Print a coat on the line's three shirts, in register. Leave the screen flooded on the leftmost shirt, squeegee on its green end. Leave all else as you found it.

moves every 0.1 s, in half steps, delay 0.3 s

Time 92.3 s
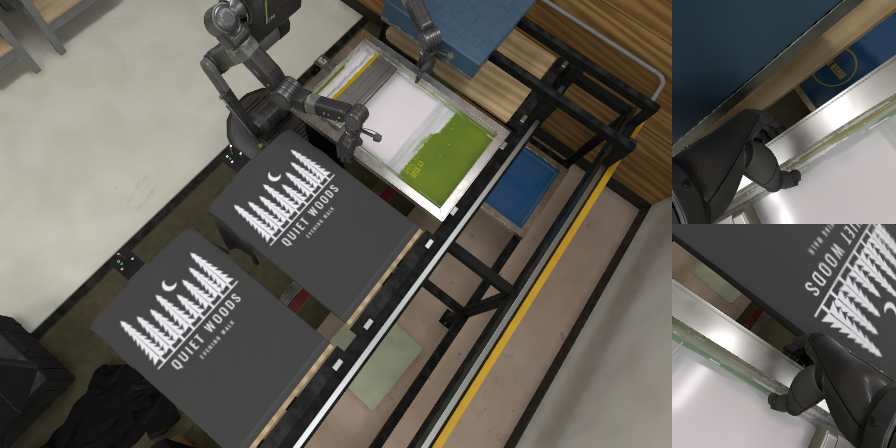C570 R553889463535587534448548430059t514511624i521587625m504584625r488584621l472596606e483856503 L625889554475587459442452434060t515490624i521414625m504416625r487416621l473413609e580813621

Rl500496501
R497496499498500501500l500496501 L498496501501500497500
R495496496495500503500l500497501 L502494504504500495500
R495490494489500506500l500497501e496494488 L505490504510498493500
R493482495481502512500e499488480 L502482504518498486500
R495468498477502516500e505480479 L498470501524498481500
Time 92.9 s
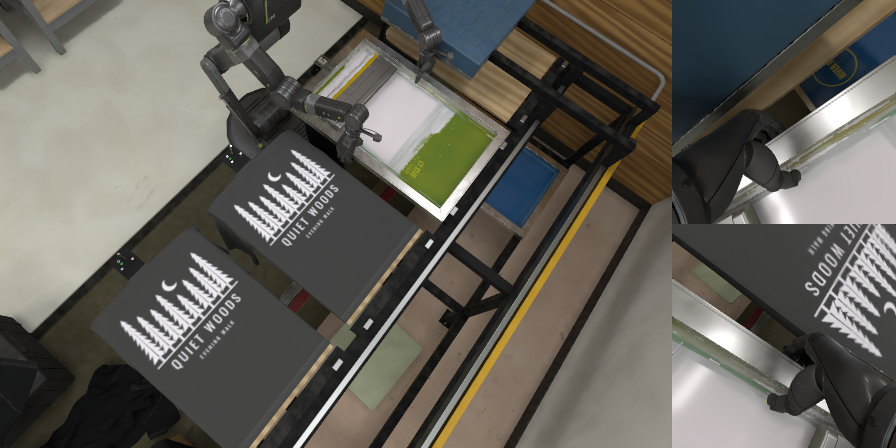C570 R553889463535588534448548429058t515511624i521584625m504584625r488584621l472589609e483856503 L625889554475588459442452434058t515490624i521417625m504416625r487416621l473414609e580813621

R496456502478502518500e513472482 L495454498524498481500
R501444502479502516500e523468497 L494444497520498483500
R500448504482500514500e534478530 L491446496518500486500
R498466510489492510500e523496531 L484462495510506493500
R493486513494480505500e501514520 L471478492504514500500
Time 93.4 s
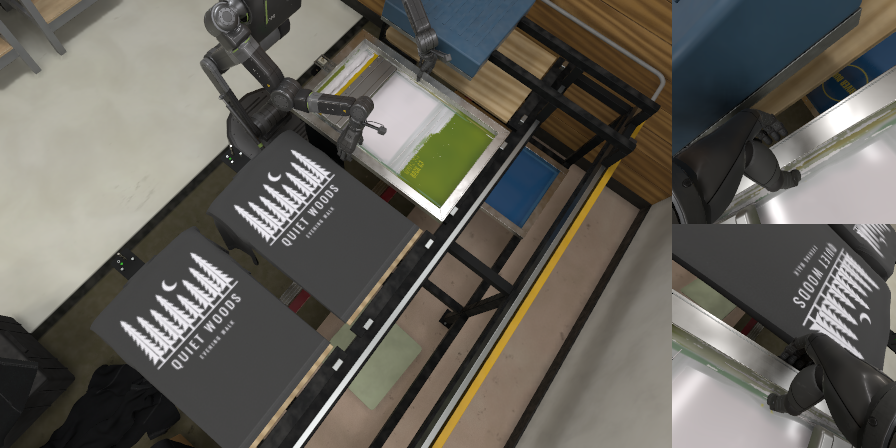C570 R552883461525595519442530424058t515511624i521584625m504584625r488584621l472587610e484852500 L627884555487595473438470427058t515490624i521417625m504416625r487416621l473414609e580809617

R488490515493466504500e482530509 L451478487502526504500
R484484522491454505500 L431470479501538506500
R482482525489444506500 L418466477501546506500
R482480527489440506500e457528473 L413462475502550508500
R483482529488438506500e454522463 L411460472502554508500
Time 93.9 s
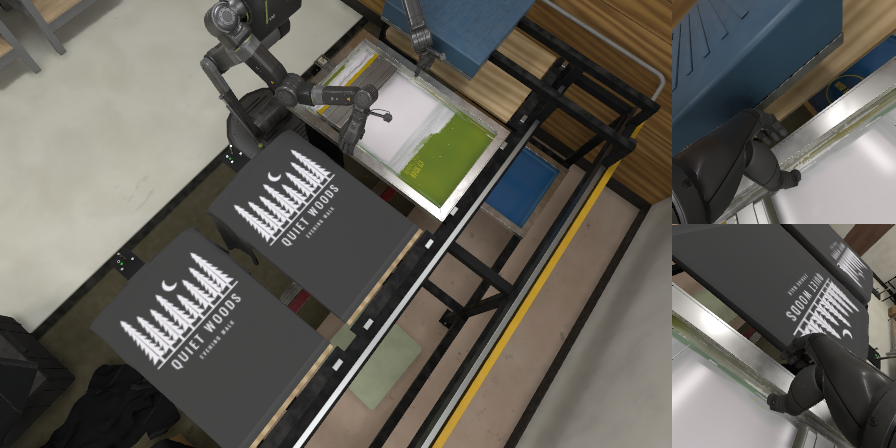C570 R551876464514598511455516412058t515511624i521584625m504584625r488584621l472586610e485855504 L620874553489598482428479434058t515490624i521417625m504416625r487416621l473414609e580802618

R483482529488440506500e456518467 L411462472503556510500
R483482529490440507500 L411462472503556510500
R483482532493442508500 L410462474502554508500e496478502
R484484535499444507500e481506490 L412462473502554508500e497478495
R487486540508446512500e480496470 L409462473503556510500e497480490
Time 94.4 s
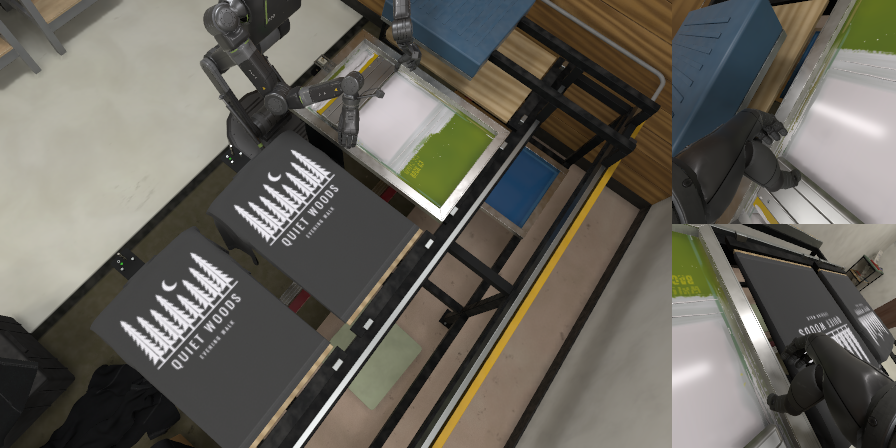C570 R547871471504600505505504400058t515511624i521584625m504584625r488584621l472586610e473861498 L597865547476597492407475473058t515490624i521417625m504416625r487416621l473414609e579797622

R490494546519450515500e489476452 L409464473503556510500e497482486
R493496551528452519500e495460446 L408464471501556511500
R493498556532454522500e503454453 L410462470500554509500
R493500556532456522500e507454461 L412462473502550508500
R494512548528462519500e505466475 L417466478502546508500
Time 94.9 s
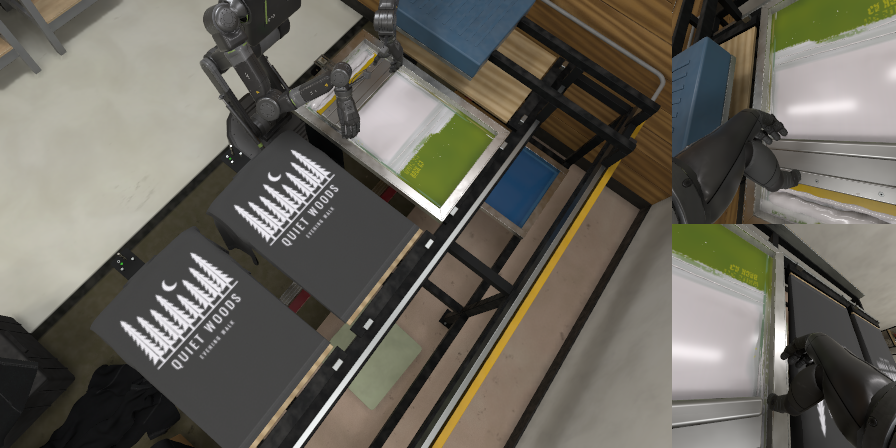C570 R544869480493599508547510412058t515511624i521584625m504584625r488584621l472586610e469860492 L576857542469595507406468515058t515490624i521417625m504416625r487416621l473414609e579793620

R496522536522472516500e502480486 L429470480501538506500
R499528523514484511500e498492492 L447478485500528504500
R498524510e495498494 L466486491502518504500
R497514504503498501500e495500496
hold
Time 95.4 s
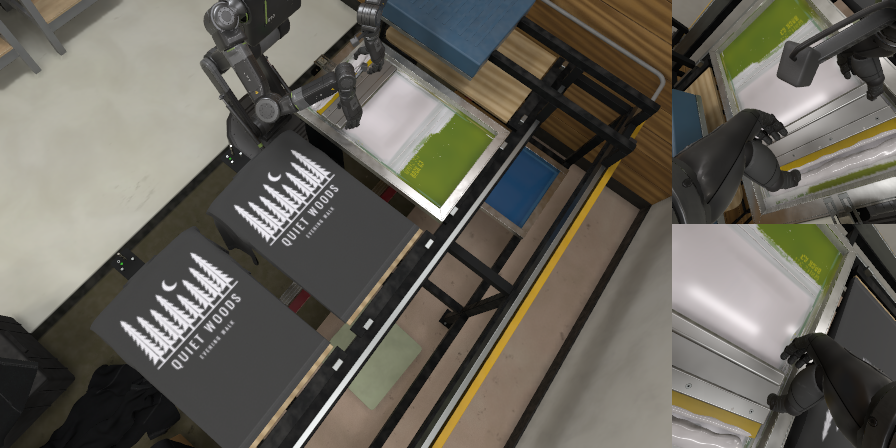C570 R541872494468591525570541442058t515511624i521584625m504584625r488584621l472586610e469851483 L554848535469593522425462553058t515490624i521417625m504416625r487416621l473414609e577788612

hold
hold
hold
hold
hold
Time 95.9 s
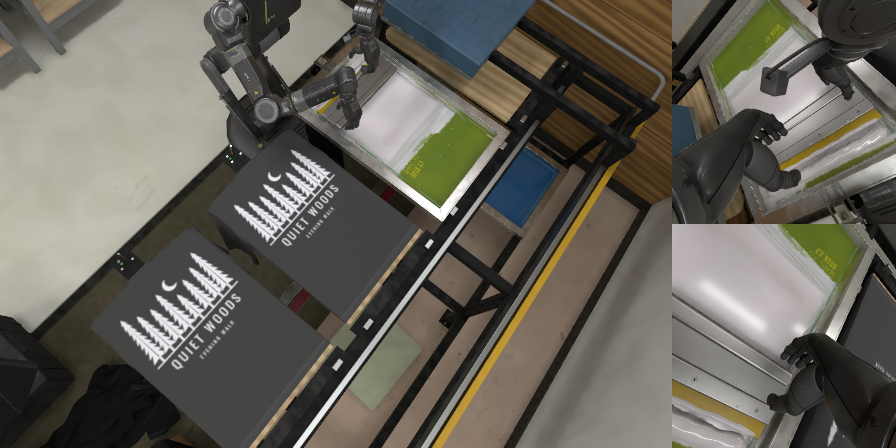C570 R541875495467590526571543444058t515511624i521584625m504584625r488584621l472586610e469851482 L551847534469592525428461557058t515490624i521417625m504416625r487416621l473414609e577788611

hold
R503512501t500504500i500495500m500497500r500496500l500497500e497496495 L499498503t500497500i500503500m500504500r500503500l500504500
R504528500t500506500i500494500m500496500r500495500l500496500e493494490 L501498502t500491500i500504500m500502500
R504536500m500496500r500495500e492500493 L503498501t500498500i500502500
R503536501t500504500i500496500m500496500r500495500l500497499e491508500 Lt500492500i500505500m500503500
R500528500t500503500m500496500l500497500 L503498501t500502500i500501500m500501500
R498518501i500499500m500500501l500496500 L503498501m500501500
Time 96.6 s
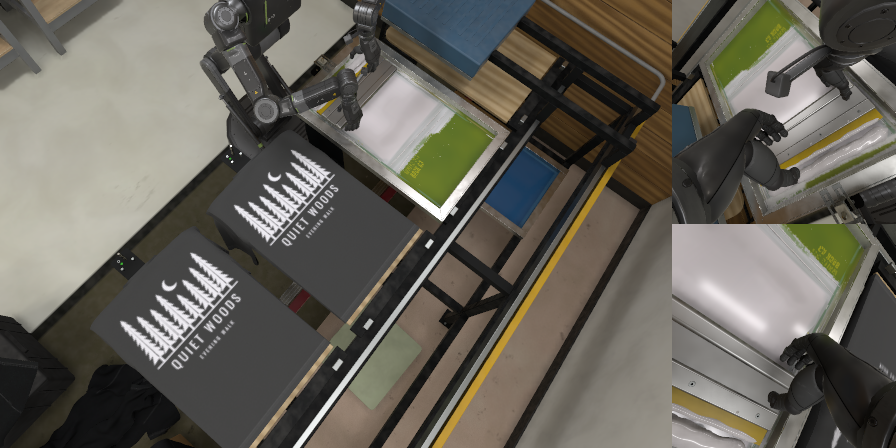C570 R542879495467590526571543444050t515515624i521579625m504581625r488580621l472583610e468851481 L552847535469592525428461557050t515484624i521420625m504419625r487419621l473418609e577788611

Rt501513498i499493499m500498500 Li500498500
Rt500502500i500499500m500499500
Rt500511498i500494499m500496499
Rt499495501i500503501m500499501
Rt499496501i500500501m500498501r500498500l500498500
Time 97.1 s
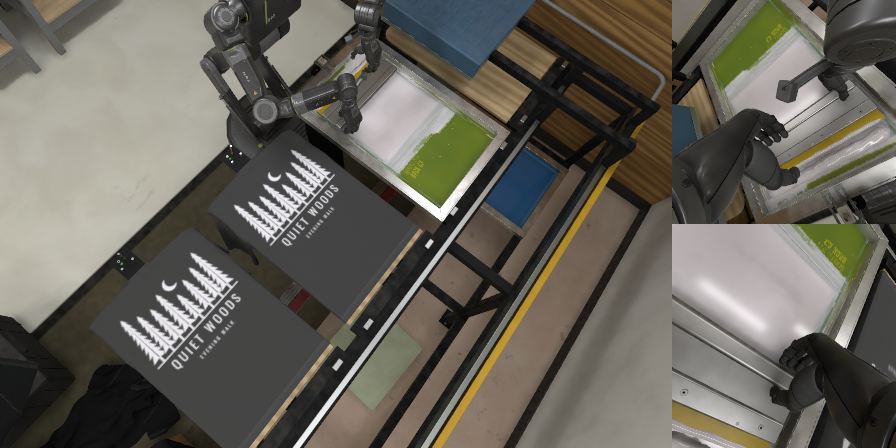C570 R543884495467591526571542444037t516523623i521573625m504577625r488576621l472578609e467852482 L552847535469592525428461557050t515486624i521421625m504420625r487419621l473418609e577788611

Ri500502501m500496501r500495500l500496500
Rt500499500m500495500l500496500
Rm500495500r500495500l500496500
Rm500494500r500495500l500495500
Rt501508499i500496499m500498499r500495500l500495500
Rl500496500
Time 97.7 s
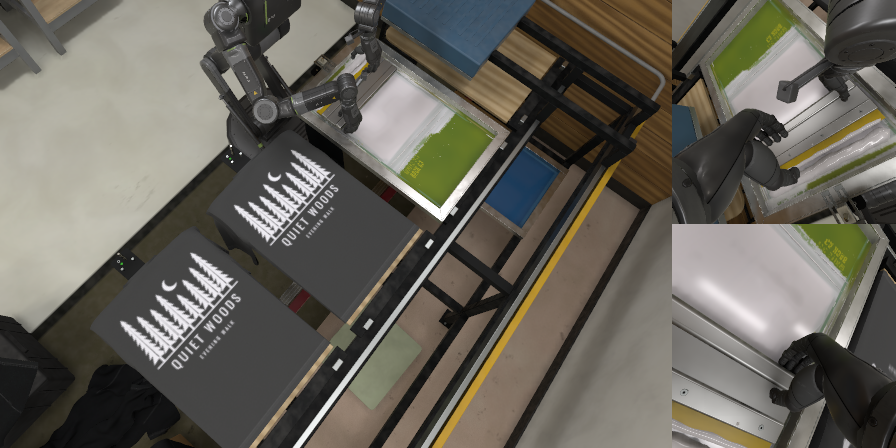C570 R543884495467591526571542444037t515519624i521572625m504571626r488571621l472574609e467852482 L552847534469592525428461557050t515486624i521420625m504420625r487419621l473418609e577788611

Rt501508499i500496500m500499499r500498500l500497500
Rt500508499i500497500m500497499
Rt500509498i500496499
Rt500511498i500495499m500496499l500499500
Rt501512498r500498499
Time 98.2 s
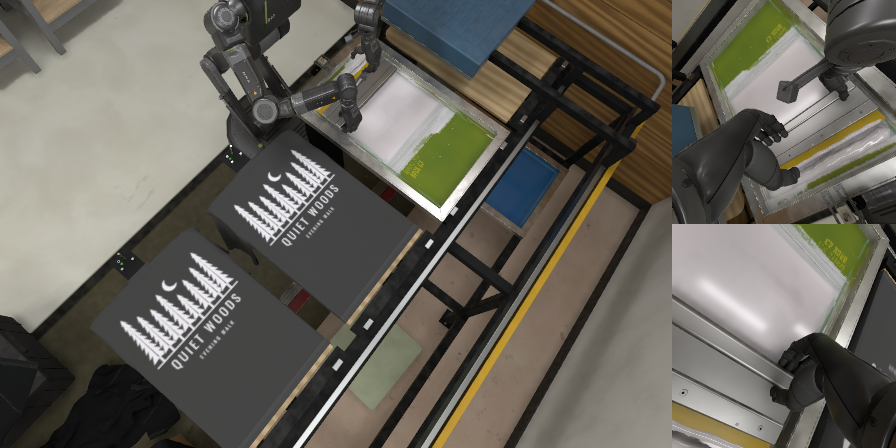C570 R543884495467591526571542444031t515522624i521568625m504568625r488567622l472566609e467852482 L552847535469592525428461557050t515486624i521420625m504420625r487419621l473418609e577788611

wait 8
R498502501502502504500t500506499i500498500m500498500r500499500
R500504500505502504500t501500500i500499500m500499500r500499500
R500504500505500504500t500499500i500501500m500501500r500501500l500501500
Rt500499500i500502500m500502500r500502500l500502500
R496500502i500503500m500503500r500503500l500503500
hold
Ri500503500m500502500
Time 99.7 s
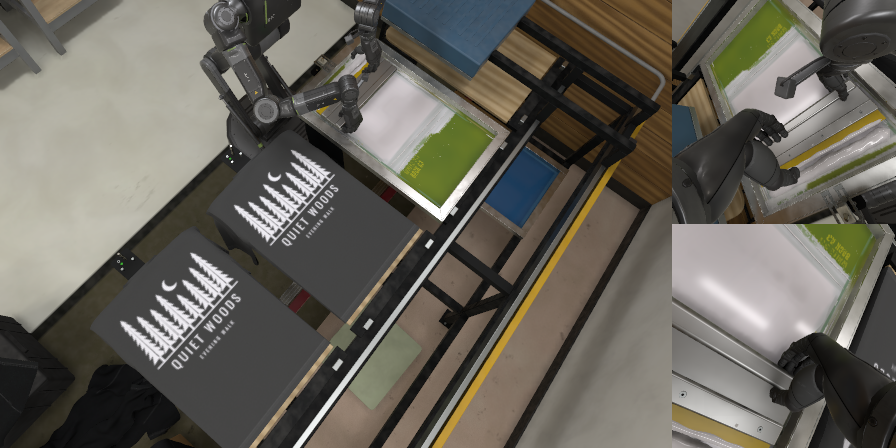C570 R543885495465589528570545444034t515520624i521568625m504568625r487566621l472566609e468852482 L552847535469592525428461557050t515486624i521420625m504420625r487419621l473418609e577788611

Ri500503500m500502500
Rt500505500i500500501m500498501r500498500l501496500
Rt500507500i500498501m500496501r500496500l501494500
Rt500501500r500496500
Rt500503499i500501500m500499499r500497500l500500499
Rt501517496i500494498m500497498r500499500l500502500
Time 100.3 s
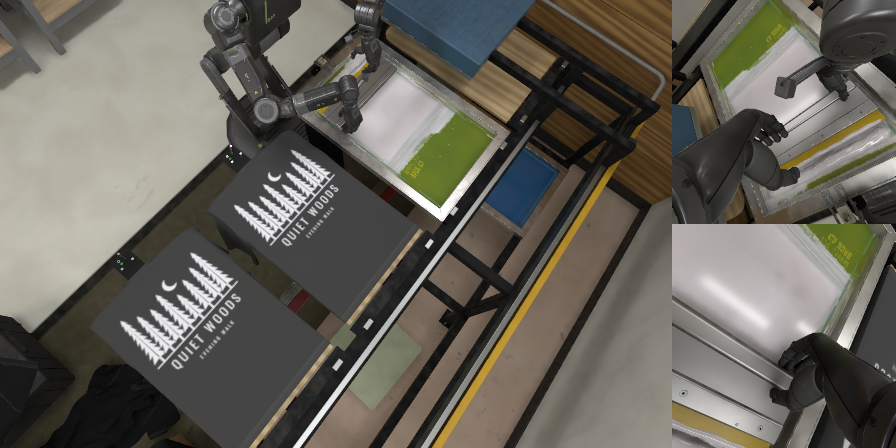C570 R543884495465589529570545444034t515520625i521569625m504569626r487567621l473566610e468852482 L552847535469592525428461557050t515486624i521420625m504420625r487419621l473418609e577788611

Rt503531491i499488496m500494497r500498499
Rt504538487i499483495m500491497r500496499
hold
Rm500490497l500499500
Rt503532489i500485495m500491497r501495499
Rt503526492i500488497m500492498r501496499
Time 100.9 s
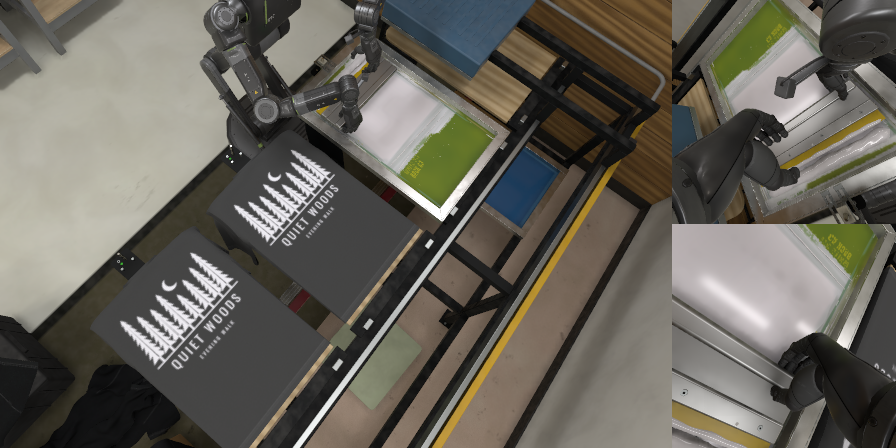C570 R543884495464589529570546445030t515523624i521567625m504568625r487566621l473566609e468852482 L552847535469592525428461557050t515486624i521420625m504420625r487419621l473418609e577788611

R496502502497502499500t502520495i500491498m500494498
R495498503491500491500t501513497i500495499m500497499r500498500
R489494506486500482500
R487484509480500474500t502513497i500493498m500496499l500498500
R485474510475500470500t501513497i500492498m500495499r500497499
R484462513474500466500t501514497i499491498r500496499
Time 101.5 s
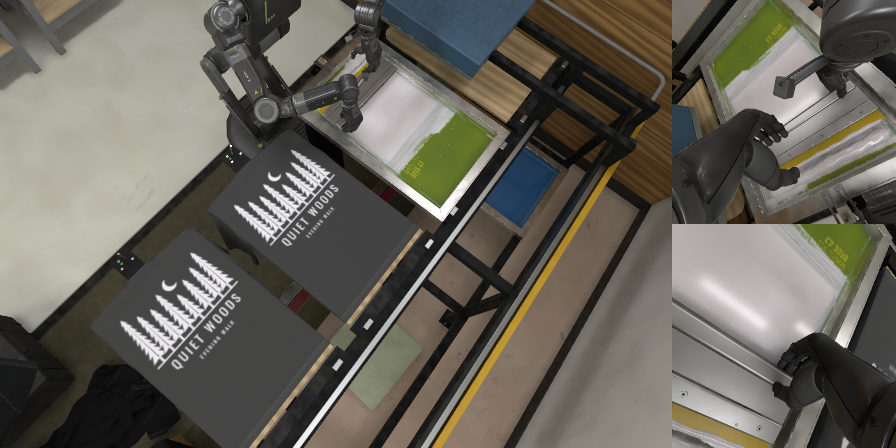C570 R543883495468591525571541443022t515529623i521565625m504566625r488565622l473565609e466853481 L553847534469592525428461557050t515486624i521420625m504420625r487419621l473418609e577788611

R482456514474500466500t501515496i499490498m501494499l500499500
R480454517474500466500t501518495i499490498l500498500 L498500501
R476456519473500465500t502521493i500489497m500494498l500498500 L498500501
R474460520474500466500t502523492i500488496m500493498l500497500
R471464522474500466500
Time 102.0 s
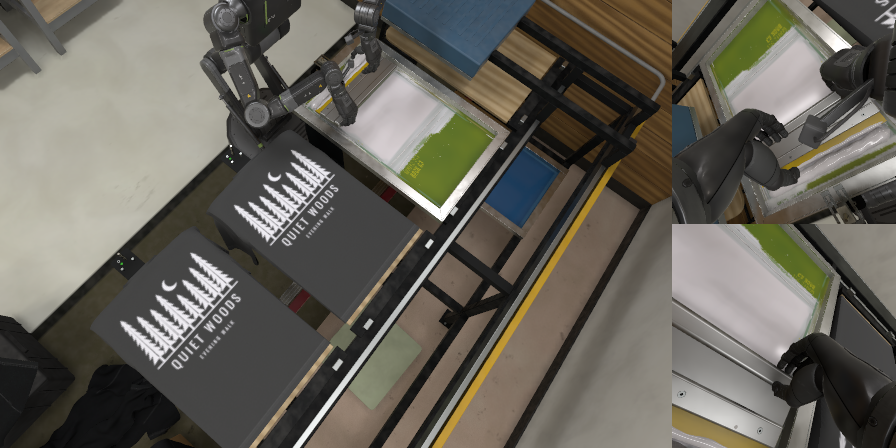C570 R541878497491599507578511438020t515529624i521564625m504565625r487563622l473563609e458856479 L552847534469592525428461557050t515486624i521420625m504420625r487419621l473418609e577788611

R472466524474500466500t502525491i499487496m500493498r501497499e469506493
R468470525474500466500t502527490i499487496m500492497
R466474526472500467500 L498500501
R465478527471500466500t502529488i500486495
R465480527473500465500t502531488i500485495m501492497
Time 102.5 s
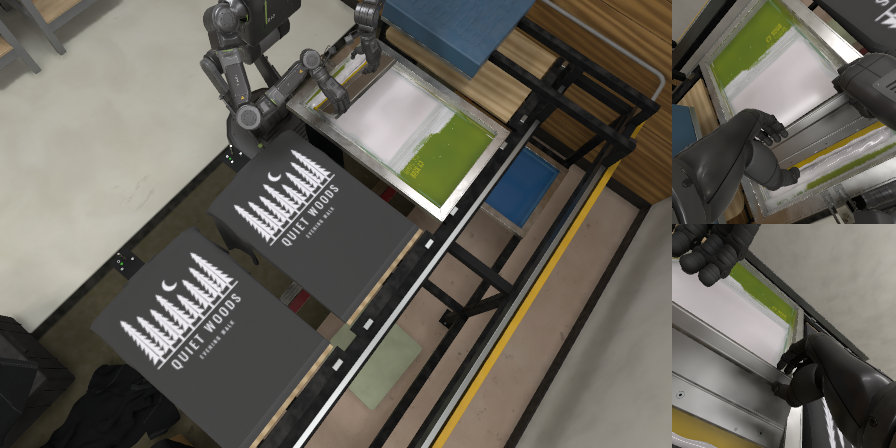C570 R535868501522596483575472440019t515529624i521563625m504563625r487563621l472560609e449858477 L552847534469592525428461557050t515486624i521420625m504420625r487419621l473418609e577788611

R463482528473500465500 L496500502
R462486531474500466500t502532487i499484495m501491497e468516508 L495510503
R462490531472500467500t502534486e471514508 L494522505
R468494525476500472500t503535485i499483494e474512507 L491532509
R476498519482500478500e480512506 L489536510
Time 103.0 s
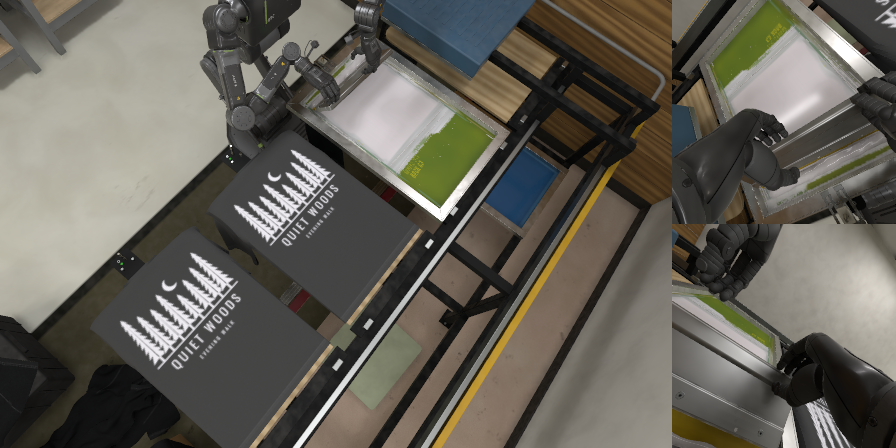C570 R528862507549578461561438451019t515529625i521562625m504563625r488562621l472559609e441863479 L552847534469592525428461557050t515486624i521420625m504420625r487419621l473418609e577788611

R486498512489498488500t503536483i499482493m500490496 L492526506
R496500505
hold
hold
L489540510t500497500i500503500m500503500r500503500l500504500
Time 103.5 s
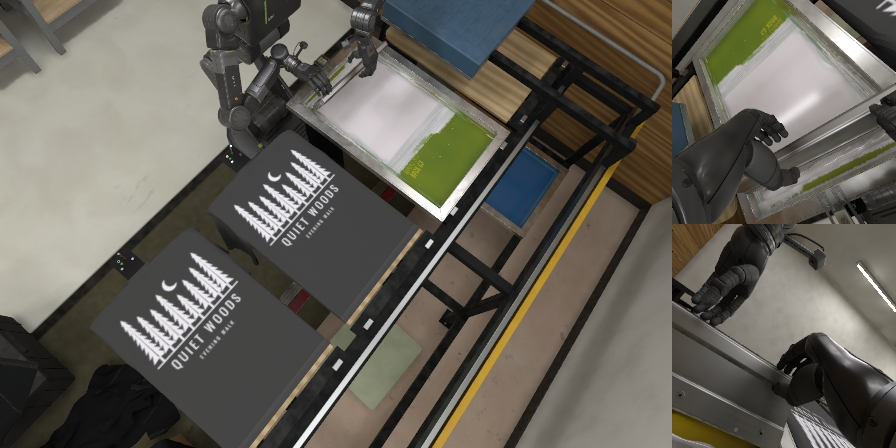C570 R521860512564558449545418464019t515529625i521563625m504563626r488562621l472559609e435865481 L550855536469592525428461557050t515486624i521420625m504420625r487419621l473418609e578792611

L478584518t500495500i500505500m500505500r500505500l500506500
L472606524i500505500l500506500
L473594521t500496500i500505500m500505500r500505500l500506500
L479566516t500496500i500505500m500505500r500505500l500506500e502532495
L488538511i500505500m500505500r500505500l500505500e500514496
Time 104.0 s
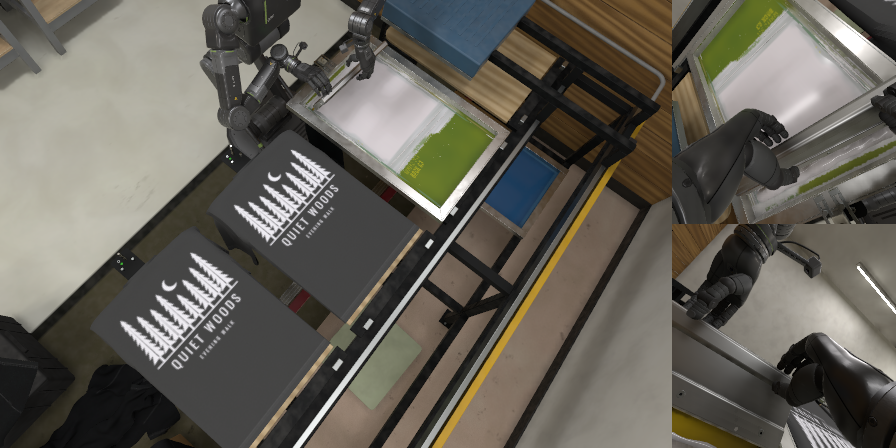C570 R521861512564558449545418464018t515530624i520563626m504563626r488562621l472559609e435865481 L548866538469592525428460557044t515483624i521424625m504424625r487423621l473422609e579799611

L494514505t500497500i500505500m500505500r500505500l499500500
Lt500497500i500505500m500505500r500504500
Lt500496500i500505500m500505500r500505500l500498500
Lt500501500i500505500m500505500r500504500
Li500505500m500505500r500504500
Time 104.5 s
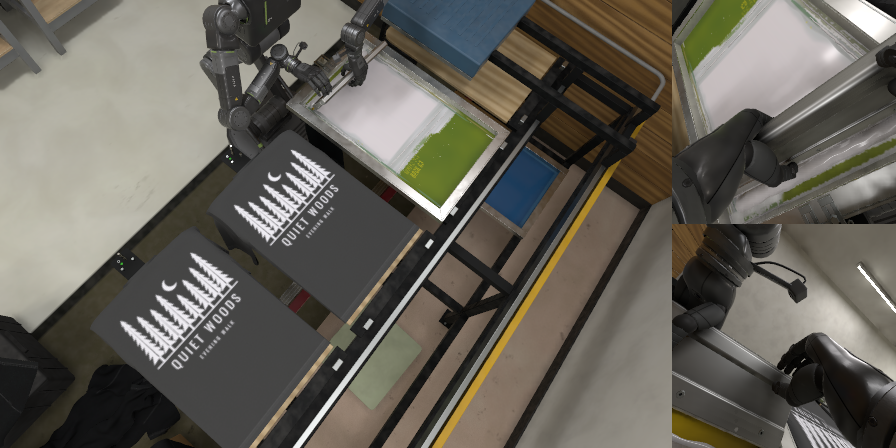C570 R521861512564558449545418464019t515530624i520563626m504564626r488562621l472559609e435866481 L545878540470592524428461557032t515478624i521431625m504431625r487429621l473429609e579803610

Rt503535484m501489495r499499500 Li500505500m500505500r500504500
Li500506500m500505500r500504500
Li500506500m500501500r500505500
Rt504534485r501497499 Lt500493499i500503499m500501499r500506500
Lt501478495i499508497m500504498r500507500l500501500
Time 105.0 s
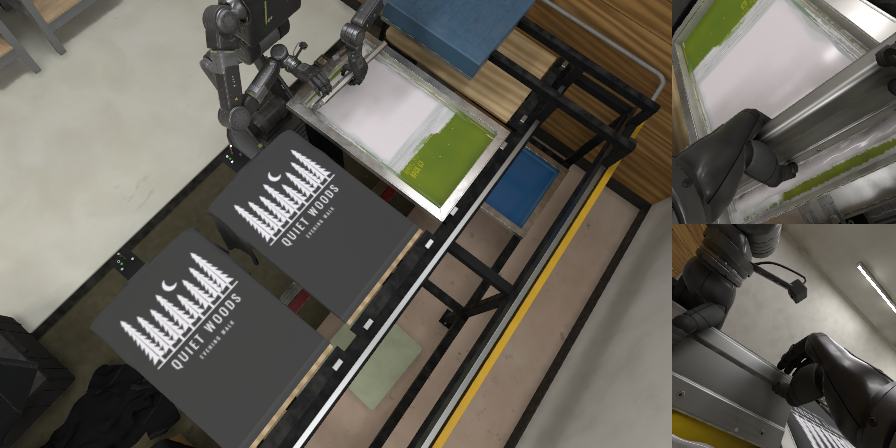C570 R521861512564558449545418464019t515530624i520563626m504564626r488562621l472559609e435866481 L545878540470592525428461557025t515479624i521439626m504438625r487436621l473427609e579803610

Rt503515492i500487495m500494498r500497499l500497500 Lt503465489i499513494m500508497
Rm500495499 Lt503462486i499515493m500508496r501505498l500502500
Rt500489506i501501502m499501503r499498501l500495500 Lt504462486i499516493m501508497r501507497l501502500
Rt500491506i500500502m499501503l500496500 L500500500499500498500l501502500
Ri500499501m500499502r500498501 Ll501502500
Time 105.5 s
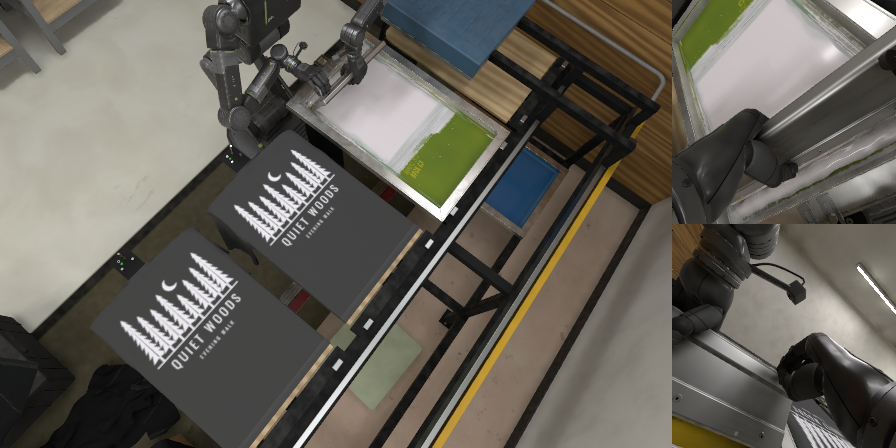C570 R521861512564557449545418464000t515549618i520556623m505554622r488559620l472559609e435866481 L544879541469592525428460557021t515478624i521443625m504442624r487442623l472428609e579803610

Rt500500502i500496501m500496501r500496501 L500498500500500500500t503463486
Rt500503500i500495500m500496500r500496500 Lm500508496
Rt500507498i500496498m500498499r500495500
Rt502520492i499489495m500494497
Rt504531484i499483492m501491495
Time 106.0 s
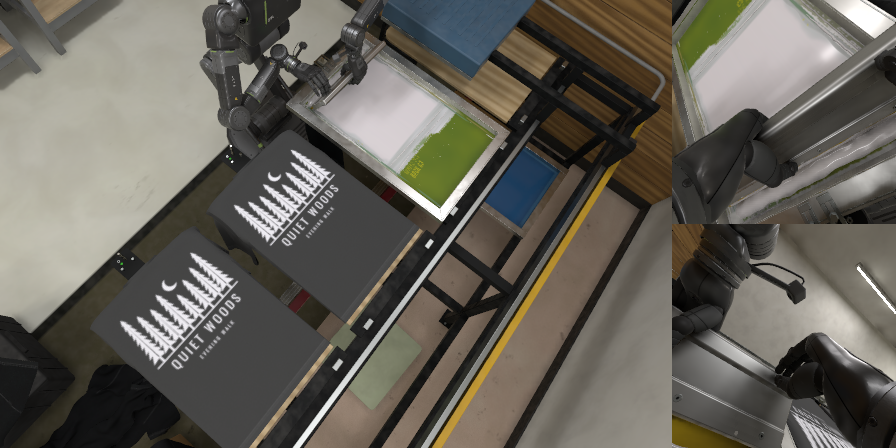C570 R521861512564557449545418464000t515540624i521555626m504553625r487556622l472553609e435866481 L544879541468591525429459558020t515478624i520443625m505442625r487442622l472430609e579804610

R498498501t505532482i498481491
R487494493500504500500t504522488i501487494m500497498r500504501l500503500
R473488482500512500500t502498498i502502499m499511501r500512501l499510501e480508506
R455486460500522500500t500476502i501518501m499525503r500522500l499520501e454518515
R444486439500530500500t500468502i501521501m499520501r501517500l501517500e427524524 L498498501
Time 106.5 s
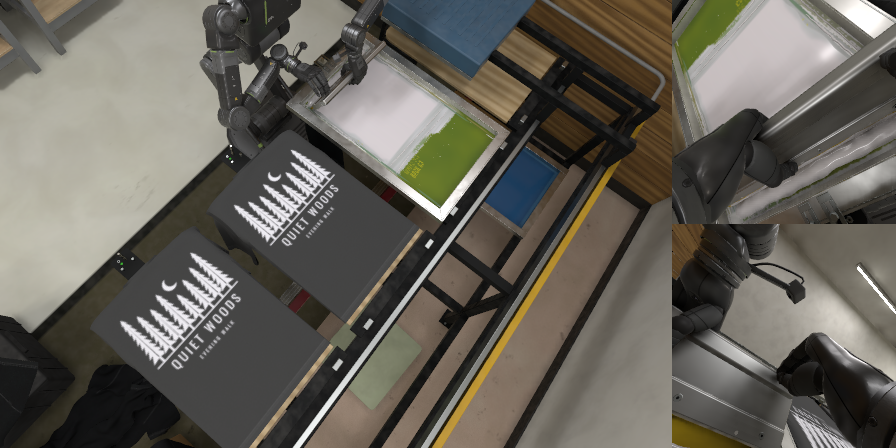C570 R521861512564557449545418464000t514547623i518554626m505550624r487551622l472553609e435866481 L544879541468591526430459558020t515478624i520443625m504442625r487442622l472430609e579804611

R445482420500530500500i500519500m500513499r501509499l501511499e423514517 L496486505497500495500
R455474408499528498500m500506498r500507499l501508499 L492468506493500490500
R468464404499526498500t500496501m501504500 L478462518481502476500
R477458404500524500500 L461466534468504460500t501465487i500519492m500510496r502508497l500501500
R483460419498518501500t500501500i500499500 L451484541467506458500
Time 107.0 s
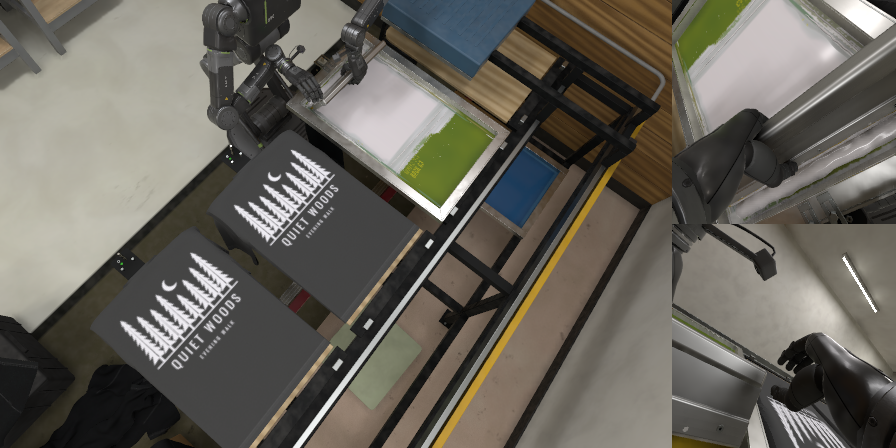C570 R510858500553558438538419456038t515520624i522574626m503572626r488572622l472573610e422869484 L544878541469592525429460558020t516477624i520442625m504442625r487442622l472430609e579803611

R487468439498514501500 L456498536475504468500
R491482466t500501500e495480482 L469514523485502483500t499466487i501521491r501506497l500502500
R497492486 L485526510e495524482
L499520503499500498500e498514492
L501508502e497506495
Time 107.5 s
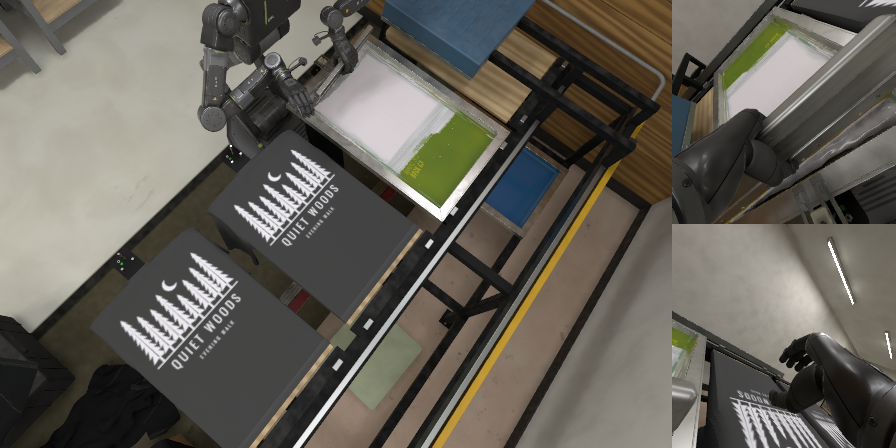C570 R504849477541558429529418450045t515517624i521577625m504576626r487577621l472579609e416861477 L536874548496600504425494566019t518476624i518440626m504442625r488444622l472431609e579803611

Lt499465487r500505498l501502500e498506496
hold
hold
hold
hold
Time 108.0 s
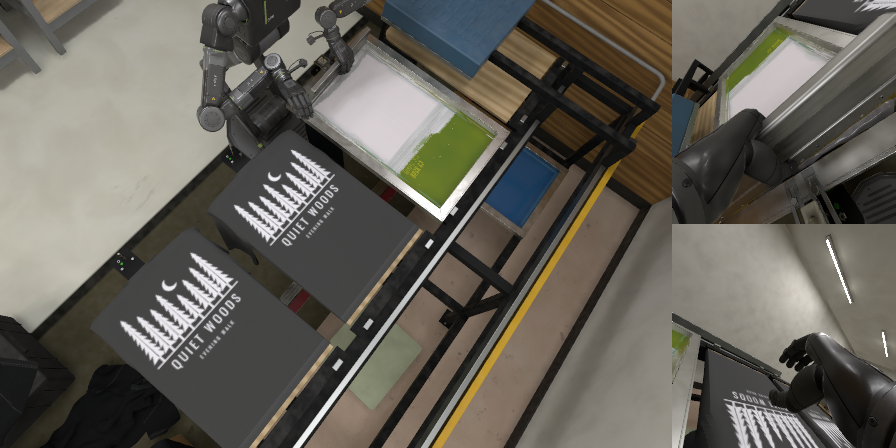C570 R503848476540557429529418450045t515517624i521577625m504576626r487577621l472579609e415860476 L535877549499600500425499566019t516476624i516441625m504442625r487443622l473434609e579806609

R503500501
R504500500
Lt498466487i504521491l500501500
hold
R501498502 Li502520492
L501500502503502501500t497465487i497516493m501509495l500501500
L501482502504508503500
L503466501505510504500
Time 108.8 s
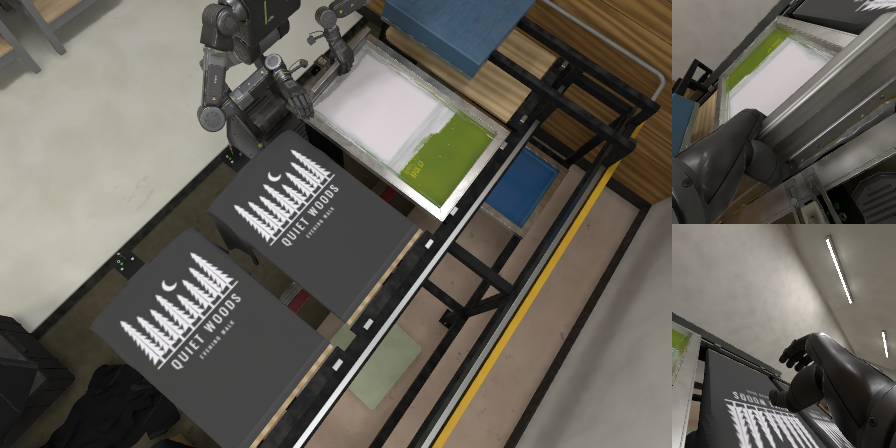C570 R504848475540557429529418450045t515517624i521577625m504576626r487577621l472579609e416860476 L535877549499600500425499566020t516476624i523441626m504442625r487443622l473436609e579806609

Re498500501 L502458499505506506500i498519493m500510495l500501500e500462518
L498464501507502510500e501462515
L491480505508500512500
L488492508508500512500
L490500507506500508500
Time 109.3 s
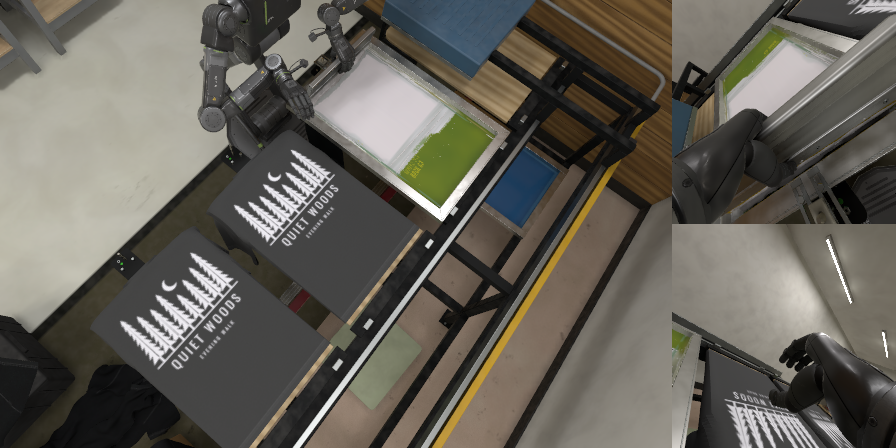C570 R504848476540558429529418450045t515517624i521577625m504576626r487577621l472579609e416860476 L535871549495600504428493569020t514476624i521440626m503441625r487442622l473437609e579800612

L496504505505500504500t500466488i499519492r501507497
L499502503
hold
hold
L499508503
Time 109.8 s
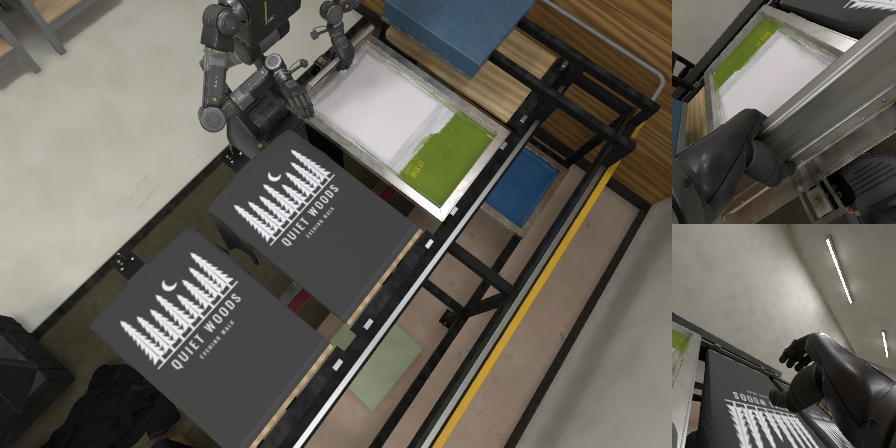C570 R504848476540558429529418450045t515517624i521577625m504576626r487577621l472579609e416861476 L533871550488599509429485569020t514476624i521440626m503441625r487442622l473437609e579800613

L498520501
L498528501
L500524500
L504512498499502498500
L512502492498502496500
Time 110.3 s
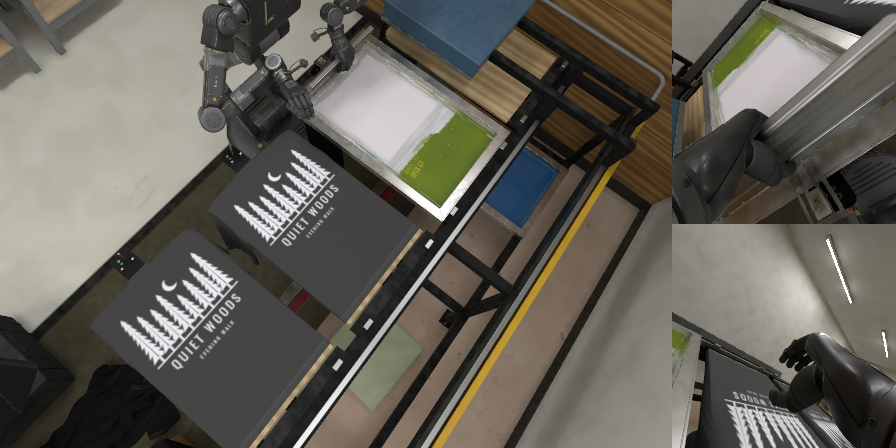C570 R504848476540558429529418450045t515517624i521577625m504576626r487577621l472579609e416861476 L533874550488599510429485568020t514476624i522440626m503441625r487442622l473437609e579801613

L527502479497500495500t501466487l500501500e501494502
L545502465496500493500e501492502
L566502453495500494500e498496505
L576502443495500494500e500498504
L585502438e498496496
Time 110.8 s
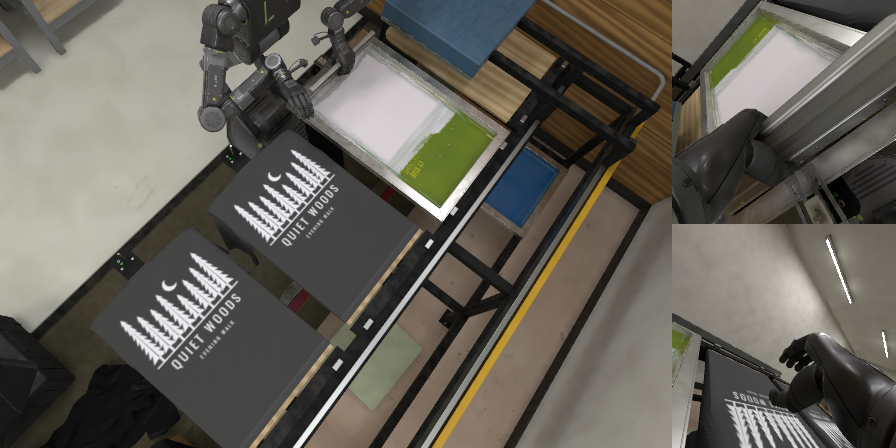C570 R504848476540557429529418450045t515517624i521577625m504576626r487577621l472579609e416860476 L535877548489599509429486569020t514476624i522441626m503442625r487442622l473437609e579803613

L584502436e499496489
L588502434t503464487i498517493r501505498l500501500e497500481
L588502434e496502475
L586504435e496502475
L586504435e494510467
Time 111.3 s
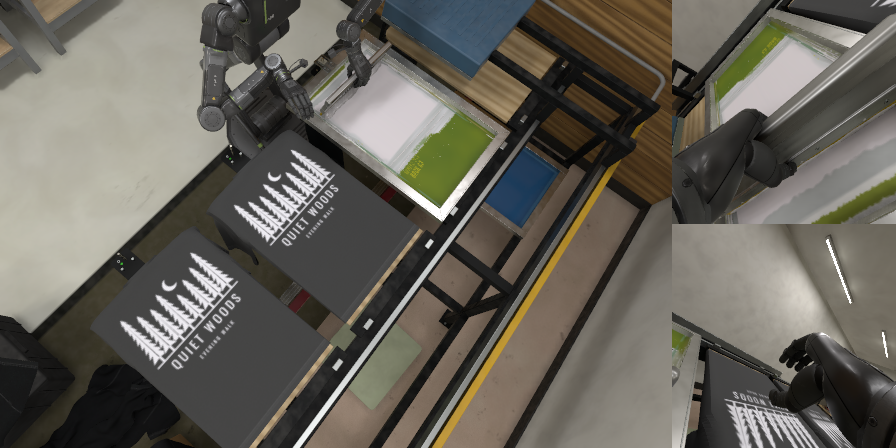C570 R504848476540557429529418450045t515517624i521577625m504576626r487577621l472579609e416861476 L556877532492599507429490569020t514477624i522442626m503442625r487443622l473438609e579801611

L584504436497500495500e493510465
L584504436496500493500e491512462
L583504439494500492500e490516460
L581504440493498490500e488516455
L581506440492498488500e486522451
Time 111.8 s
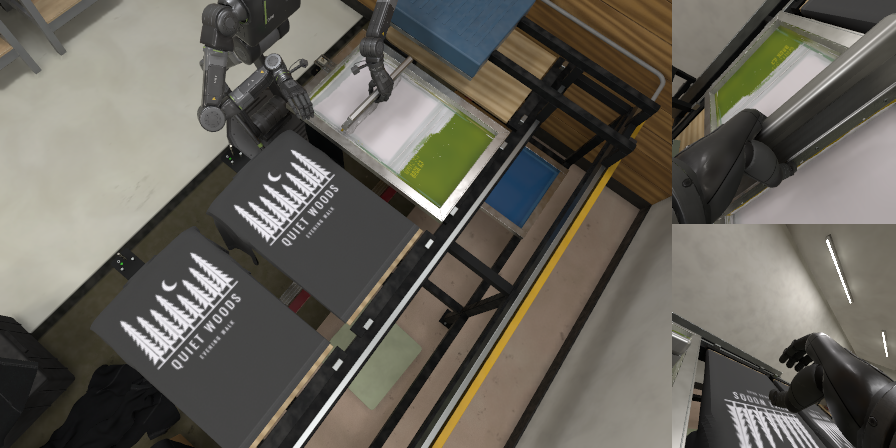C570 R504848476540557429529418450045t515517624i521577625m504576626r487577621l472579609e416860476 L577877515493600506429490570020t514477624i521441626m503442625r487443622l473439609e577803603

L579506439492500488500e482522448
L579506439493500490500e478528444
L580506441493500490500e472530442
L580506441492500488500e466534434
L576502443492500488500e456536428
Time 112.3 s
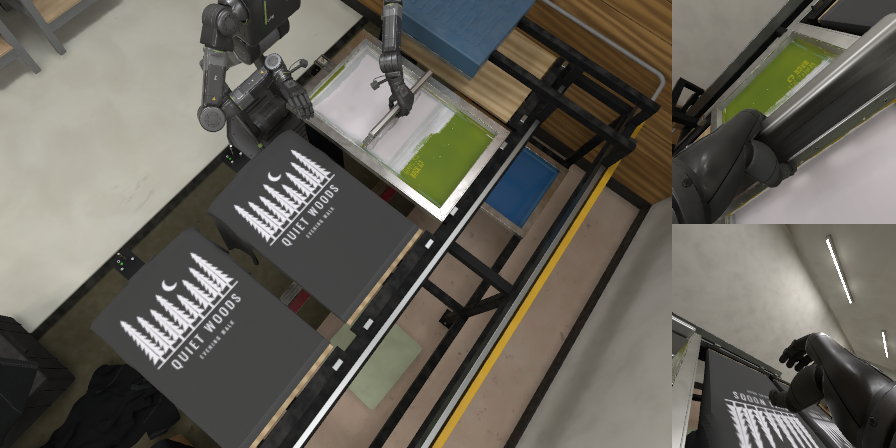C570 R504848476540557429529418450045t515517624i521577625m504576626r487577621l472579609e416860476 L595877500498600501428498570020t514477624i521441626m503442625r487443622l473439609e574806593

L558478454486500482500e474516455
L541450470481498476500e497488490
L533458476481498476500t504465487i499519492m502511494l500501500e499490494
L529492478486500482500e482518478
L517528485493500490500e475536470
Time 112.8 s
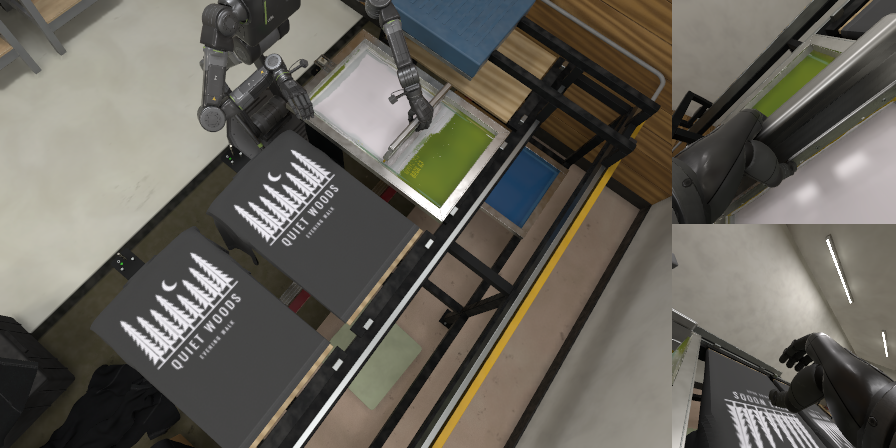C570 R504849475540558429529418450045t515517624i521577625m504576626r487577621l472579609e416860476 L615875485508599493429511570020t514476624i520441626m503442625r487443622l473439609e566812578

L506530495e485528481
L496522502e495514494
L491518509e503508505
L485526515502500504500t501465487i501520491m500509495l500501500e506510508
L481536519506500508500e506510508
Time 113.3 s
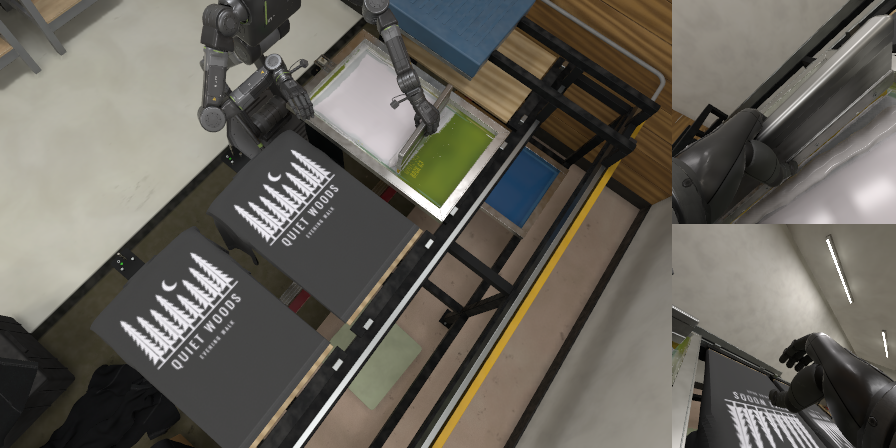C570 R504848475540558429529418450045t515517624i521577625m504576626r487577621l472579609e416860476 L620876480519597485430524568020t516476624i519441626m505442624r488445621l473440609e563816575

L475544522511500512500t501468488i501523490m500512495e504512507
L470552525513500516500t503467487i500523491m501510497r501504499l500501500e504514507
L473554523e504516503
hold
hold
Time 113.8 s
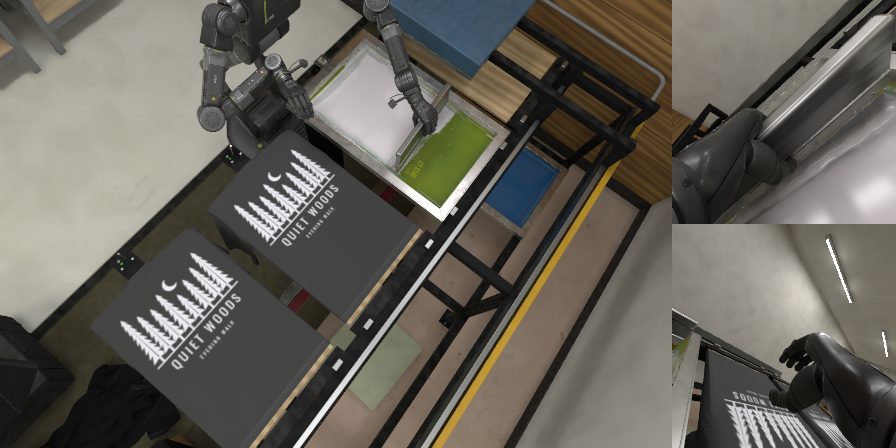C570 R504848475540557429529418450045t515517624i521577625m504576626r487577621l472579609e416860476 L618876482518597486430523568020t516473624i523437626m503439625r487442622l472441609e565815577

hold
L463556533513500511500
L435558554514500513500
L420558568
L420558571512498514500
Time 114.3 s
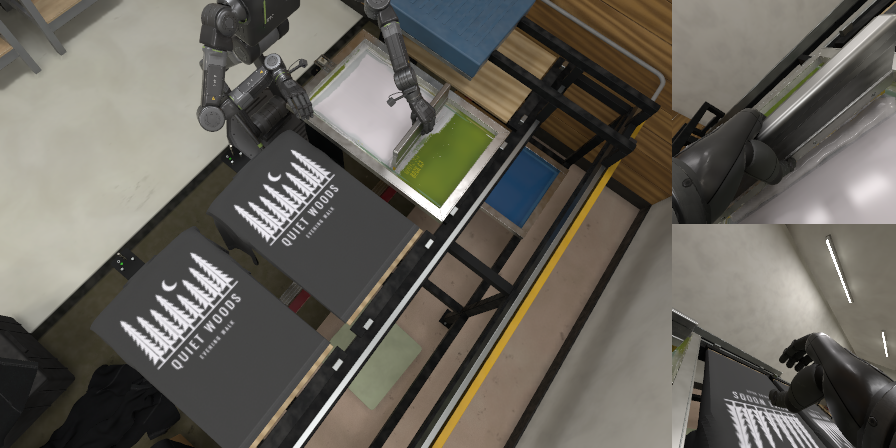C570 R503848476540557429529418450045t515517624i521577625m504576626r487577621l472579609e416860476 L617877483516598486430521569020t515471624i518436627m504437626r487440623l472442609e566815578

L419558569e522502552
L419558569e518502543
L419558569512500514500e515504542
L419556569513500516500e512510537
L420550568e509510531
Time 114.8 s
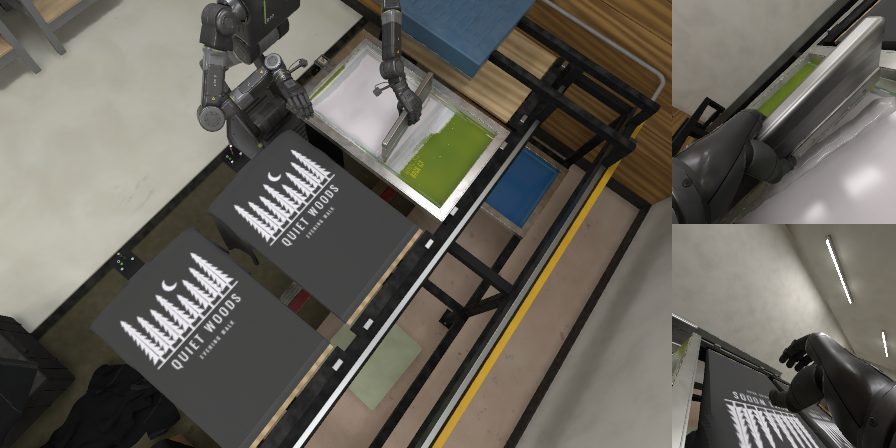C570 R503848476540557429529418450045t515517624i521577625m504576626r487577621l472579609e416860476 L602877495515598487430520569019t517469623i517433627m504436626r487440623l472442609e574809593

L419548569512500514500e508510528
L420548571512500514500e507514530
L420546571513500516500e506514529
L421544570e504514525
L419544569e503514519
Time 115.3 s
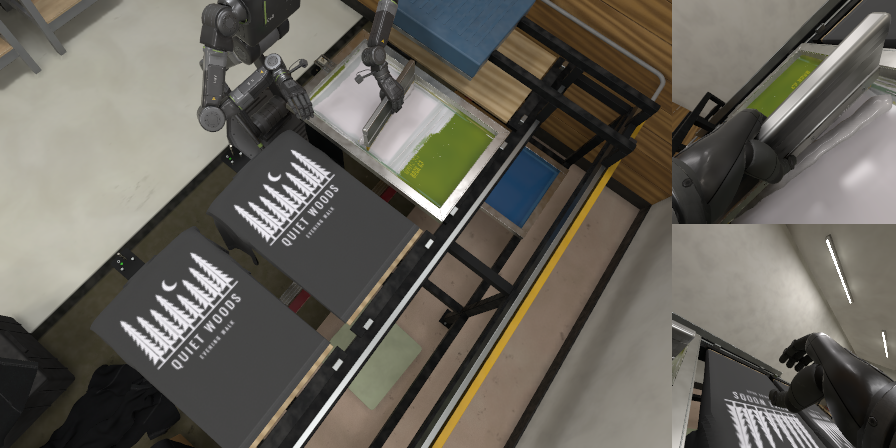C570 R504848476540557429529418450045t515517624i521577625m504576626r487577621l472579609e416860476 L583878510514598489430518570019t518468623i517432627m504435627r487439623l472442609e578807606

L420542568514498513500e502514512
L419542569515498515500e503518514
L421540570513500516500e500520513
L421538570513500516500e501518511
L421538570e500520504
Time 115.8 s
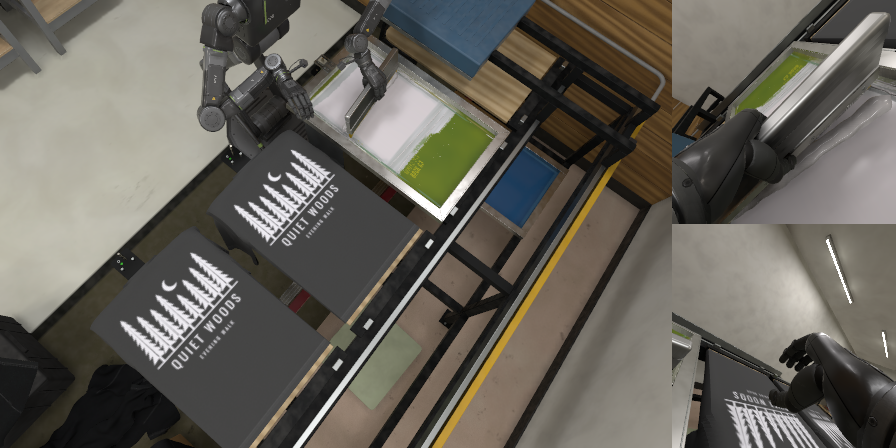C570 R504848476540557429529418450045t515517624i521577625m504576626r487577621l472579609e416860476 L568877522512599490430516570019t518468623i517432627m504435627r487439623l472442609e579806610

L421536570514500513500e500520500
L421536570514500513500e498524496
L424534566514500513500e499528494
L437534557e498526492
L453532544e499524494
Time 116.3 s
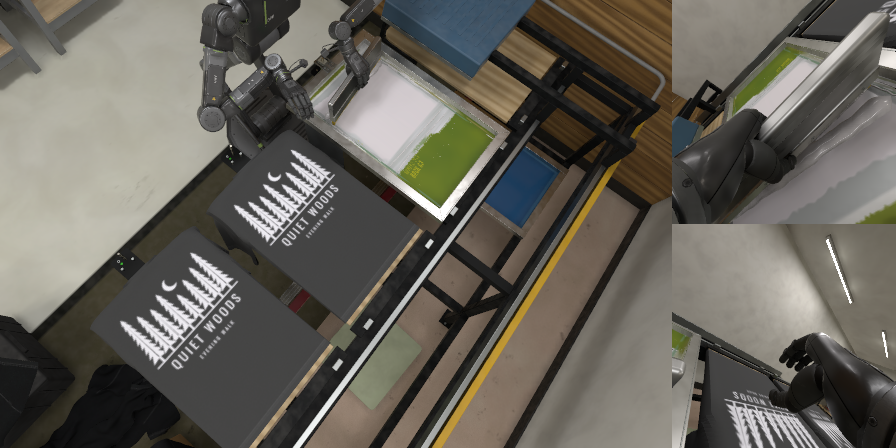C570 R504848476540557429529418450045t515517624i521577625m504576626r487577621l472579609e416860476 L551877535509599492429512570019t518468623i517432627m504435627r487439623l472442609e579808613

L474522529e499510498
L491510514510500511500e500500504
L505502504510500511500e500490509
L511492499510500511500
L508478498
